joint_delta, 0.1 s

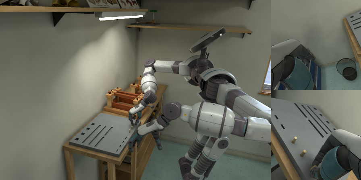R joints 97 49 -114 133 22 -71 94, 526 -94 54, 5 1 -100, 99 16 5, 0, tips 21 45 153, 24 70 155, 9 54 87. L joints 106 104 -89 131 72 -58 32, 479 496 265, 0 0 -100, -100 0 0, 119, tips 22 14 152, 30 -130 154, 6 -130 154. Torso joints 529. Base. Camera 563 1358 920, -2 -93 -37, -100 2 2

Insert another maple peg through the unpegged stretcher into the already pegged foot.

R506502504506509496496500t501507498i501493498m500500496
